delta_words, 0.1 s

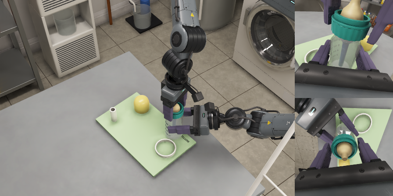R 66 946 783, 0 100 0, -60 0 -80, 66. L 59 1009 783, -98 17 11, 11 0 99, 62. Camera 1891, -2 75 66, 100 3 0

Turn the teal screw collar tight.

R right 0 close 40 L right 0 tipaway 0 close 10
